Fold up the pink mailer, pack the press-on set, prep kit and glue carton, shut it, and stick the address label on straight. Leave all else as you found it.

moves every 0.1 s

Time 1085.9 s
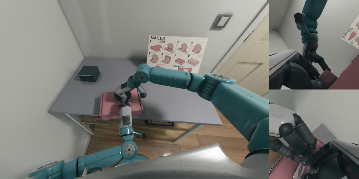C552 R484624328502600501400502502022t515528624i521565625m504566625e576572309 L486620319476546586503588453003t515464625i521446625m505446626e429611241

Lt500505499m500494499
Lt500504499i500496500
Rm501501501
hold
L500500498
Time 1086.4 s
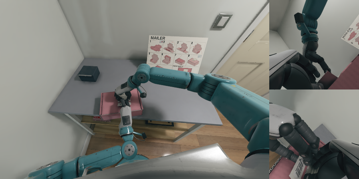C552 R484624328502600501400502502022t515528624i521565625m504565625e576572309 L486621318476546586502588453015t515470624i521441625m505440625e429611241

Rm500501501 L500500495t501499500
L501500494
R500500500500500500500i500502501 L500500500t500497500
Lt499496500
Rm499502501 Lt500496500
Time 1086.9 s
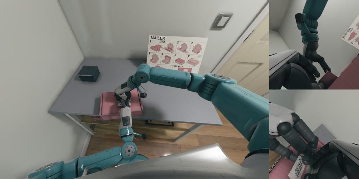C552 R484624328501600501400501502023t515528624i521566626m505566626e576572309 L486621318476546586502588453013t515468624i521440625m505440625e429611240

Ri500500499m499501500
hold
hold
Rm500501500
R500502500i500499500 L500498501
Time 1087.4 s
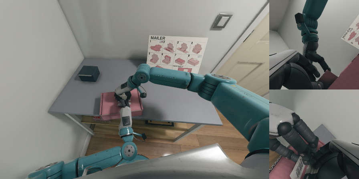C552 R484624328502600501400501502023t515528624i521566625m504566625e576572309 L486621318476546586502588453012t515467624i521440625m505440625e429611240

R501504499 L500496502t499500500
R501505499499500501500 L500495503
R502506499499501501500 L500495503t499500500
R502508498t500499500 L500496503
R502509498t500499500 L500496503
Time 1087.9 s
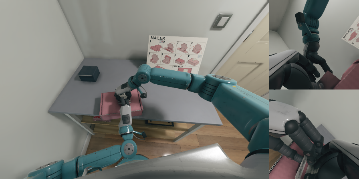C552 R484624328500600501400500503022t515529624i521565625m504566625e576573308 L486619319476546586502588453014t515469625i521440625m505440625e429610241

R501509498499500500500 L500497503
Rm501500501
Ri500501501 Lt500497499
Rt500499501m501501501
hold
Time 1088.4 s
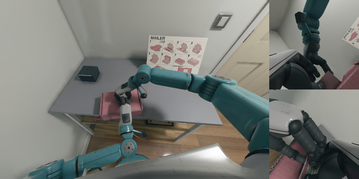C552 R484624328499600501400499503022t515528624i521565625m505565625e577573308 L486618320476546586502588453013t515468624i521440625m505440625e429610241

L500499500t500499500
Ri500502500 L500498499
Rt501498500 L499496498
L499496498
Rm499502501 L500496499
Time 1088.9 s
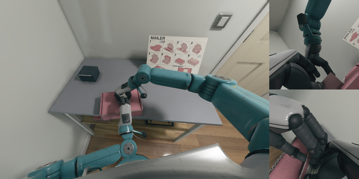C552 R484624328500600501400500503022t515528624i521565625m505565625e576573308 L486616319476546586502588453012t515467624i521440625m505440625e429610241

Rt501498501 L500496499
Ri500502501 L500495498
R502509499t502498501 L500495498
L500497499
L500499500
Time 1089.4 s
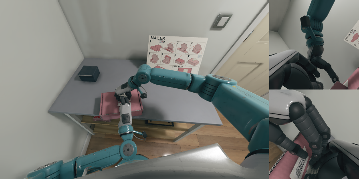C552 R484624328499600500400499502022t514528624i521565625m504566625e577573308 L486614318476546586503588453012t515467624i521440625m505440625e428610241

hold
Rt503498501
Ri500502500
L497500499
R502507499t503497501 L480496492
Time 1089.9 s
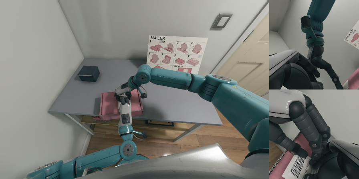C552 R484624328499600500400499502022t514529624i521566625m504566625e577573308 L486614318476546586502588453012t515467624i521440625m505440625e428610240

R501504499m500502501 L461493485e460493488
R501501499 L449494488e450487487
R501498500t503497501 L446496495500501500500t500503500i500496500m499497500e449482487
R501493499i500499500 L445496498499502500500t500509500i500491500m499491500e447476486
R501490495t499501499 L444495498498505498500t500514500i500486500m500486500e444468485
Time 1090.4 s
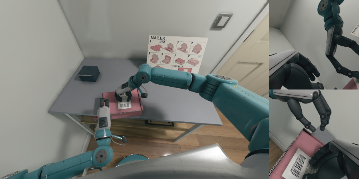C552 R485624328500600500400500502026t517526625i521567625m504567626e577572308 L464611313477546586502588453015t515468624i521438625m504438625e403603233

R502492483t498502499m500499499 L445494497497509496500t500516500i500484500m500484500e440457482
R504498473 L446493496495513495500
R503504478 L448493496494515495500
R501508489m500499500 L452493496494515495500
R500509497t499500500 L469496498496510497500
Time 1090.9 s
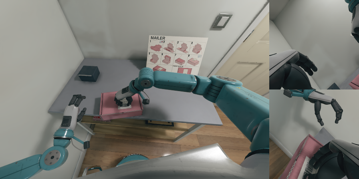C552 R486622319500600500400500503024t516527624i521566625m504566625e580573307 L434608311502555583497583445050t515485624i521421625m504420625e375574221

R500507500
R501505501
R501504501
R500504500
R500505500
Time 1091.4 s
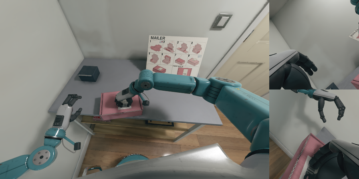C552 R486624319500600500400500502023t515527624i521566625m504565625e580574306 L432607310505556583496583444051t515486624i521421625m504420625e373570220

R500506500
R501507500t500501500
Rm500501500
R501507500
hold
Rm500501501
Rt500502500
R501504500
R501499500
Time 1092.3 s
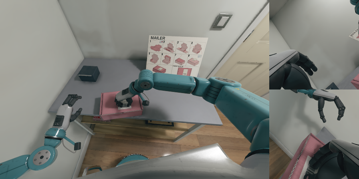C552 R486624319500600500400500502023t515528625i521566625m504566625e580574306 L432607310505556583496583444051t515486624i521421625m504420625e373571220

R502493493
R504486480
R506488467t500499500
R508499458
R507516464
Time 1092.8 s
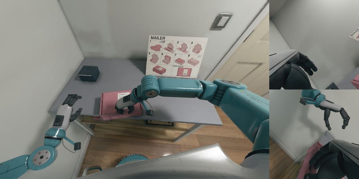C552 R489622304500600500400500503023t515528624i521566625m504566626e584575304 L432607310505556583496583444051t515486624i521421625m504420625e373570220

R504530482
R500530501
R498517515
R497505521e495494506
R497500523m500499499
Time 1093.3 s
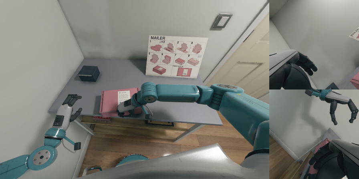C552 R489631308500600500400500502023t515528624i521566625m504566626e584579302 L432607310505556583496583444051t515486624i521421625m504420625e373571220

R497500522
R497500521
R498494514
R500482502
R501470500
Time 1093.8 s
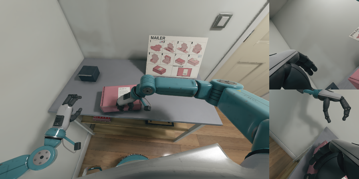C552 R488626314500600500400500502023t515528624i521566625m504565625e583576305 L432607310505556583496583444051t515486624i521421625m504420625e373571220

R502463510
R503467527
R505478542
R505489538
R503495520
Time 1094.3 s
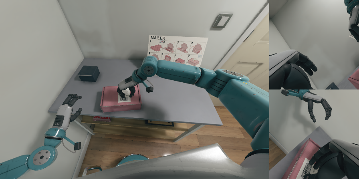C552 R490614329500600500400500502023t515528624i521566625m504565625e582568309 L432607310505556583496583444051t515486624i521421625m504420625e373571220

hold
R500500500
hold
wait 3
R499501499
hold
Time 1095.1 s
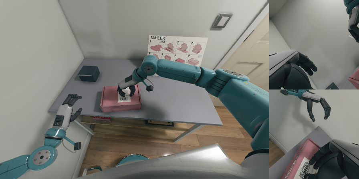C552 R490614329500600500400500503023t515528624i521566625m504565625e582568309 L432607310505556583496583444051t515486624i521421625m504420625e373571220

hold
hold
R495503516500501500500
R490506532500503501500
R487507539500503501500
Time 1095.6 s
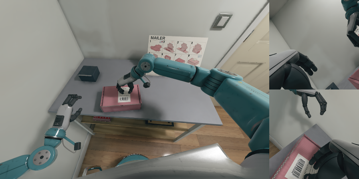C552 R487616338499600500400499505023t515528624i521566625m504565625e578568310 L432607310505556583496583444051t515486624i521421625m504420625e373571220

R488509537501503500500e475497507
R490514529501502500500
R494519519501502500500
R497516510
R499510504
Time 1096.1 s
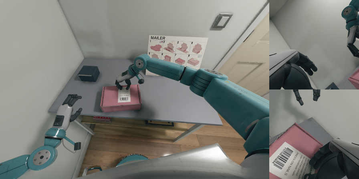C552 R483623349499600500400499508023t515528624i521566625m504565625e568569312 L432607310505556583496583444051t515486624i521421625m504420625e373571220

R500506500500500500500
R500505499
R500503500
R500504500
R500505500
R500506499
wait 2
R501501500
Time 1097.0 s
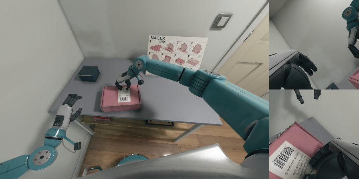C552 R483624349499600500400499508023t515527624i521566625m504565625e567570312 L432607310505556583496583444051t515486624i521421625m504420625e373571220

R502494499t500498500i500503500m500504500
R506478499500501501500t500491500i500510500m500509501
R513464498500503502500t500486500i500514500m500514501
R528469497501506503500t500485500i500515500m500515500
R541481496501508505500i500509500
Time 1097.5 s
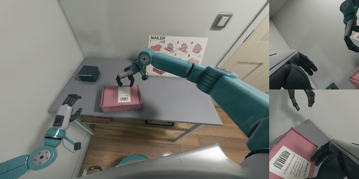C552 R489613348497600501401497512050t515515625i521580626m504579626e576566311 L432607310505556583496583444051t515486624i521421625m504420625e373571220

R548489495501509505500e554495482
R549489494501510505500e553493479
R548490493501510505500e551493475
R548491494501510506500e547492472
R549490495501510506500
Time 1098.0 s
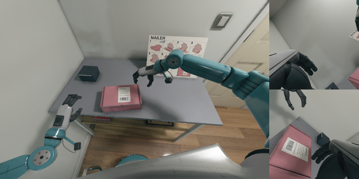C552 R514607345488599505405487530059t515510624i521584626m504584625e604563299 L432607310505556583496583444051t515486624i521421625m504420625e373570220

R546491494500509505500
R528494496500505503500
R510498499500502501500
hold
hold
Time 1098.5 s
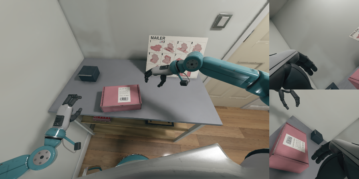C552 R526604344483598507409482538059t515510624i521584626m504584625e615560291 L432607310505556583496583444051t515486624i521421625m504420625e373571220

hold
hold
hold
hold
hold
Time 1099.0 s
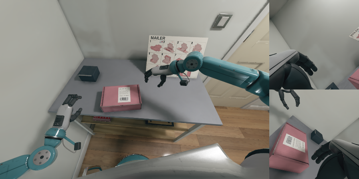C552 R526604344483598507409482538059t515510624i521584626m504584625e614560291 L432607310505556583496583444051t515486624i521421625m504420625e373571220

hold
hold
hold
hold
hold
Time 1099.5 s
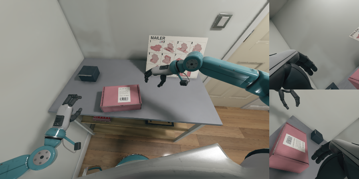C552 R526604344483598507409482538059t515510624i521584626m504584625e614560291 L432607310505556583496583444051t515486624i521421625m504420625e373571220

done
